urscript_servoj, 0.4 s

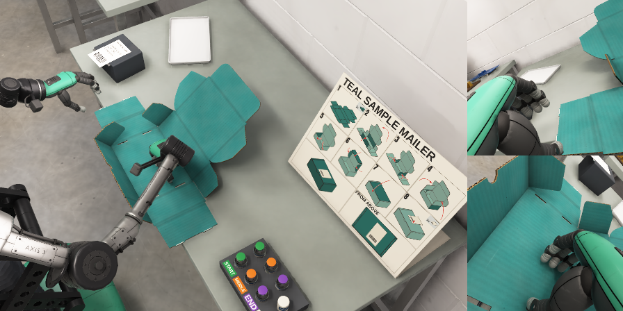R joints 41 25 -46 80 73 -72 -59, 480 -54 837, 2 0 -100, 2 100 0, 52, tips 15 13 124, 21 81 125, 4 80 125, -12 81 122, -27 83 109. L joints -4 78 -42 137 -30 -59 115, 390 244 902, 50 -12 -86, -85 -26 -46, 51, tips 15 -14 124, 21 -80 125, 4 -80 126, -13 -81 121, -28 -82 109. Torso joints 316. Base. Camera 244 -849 1947, 30 53 -79, 86 -51 -1
servoj([0.7161, 0.4436, -0.8003, 1.3909, 1.2811, -1.2518, -1.0327]) # right
rq_move(116) # right
set_thumb([0.015, 0.013, 0.124]) # right
set_index([0.021, 0.081, 0.125]) # right
set_middle([0.004, 0.080, 0.125]) # right
set_ring([-0.012, 0.081, 0.122]) # right
set_little([-0.027, 0.083, 0.109]) # right
servoj([-0.0661, 1.3554, -0.7389, 2.3872, -0.5304, -1.0282, 2.0054]) # left
rq_move(119) # left
set_thumb([0.015, -0.014, 0.124]) # left
set_index([0.021, -0.080, 0.125]) # left
set_middle([0.004, -0.080, 0.126]) # left
set_ring([-0.013, -0.081, 0.121]) # left
set_little([-0.028, -0.082, 0.109]) # left
set_torso([0.316])
set_base([0.000, 0.000, 0.0000])

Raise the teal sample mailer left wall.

servoj([0.7009, 0.4318, -0.8068, 1.3484, 1.2821, -1.2307, -1.0698]) # right
rq_move(158) # right
set_thumb([0.015, 0.028, 0.123]) # right
set_index([0.021, 0.075, 0.126]) # right
set_middle([0.004, 0.080, 0.126]) # right
servoj([-0.0911, 1.2128, -0.8280, 2.2744, -0.7032, -1.2234, 2.1617]) # left
set_little([-0.027, -0.083, 0.109]) # left
set_torso([0.315])
set_base([0.000, 0.000, -0.0001])
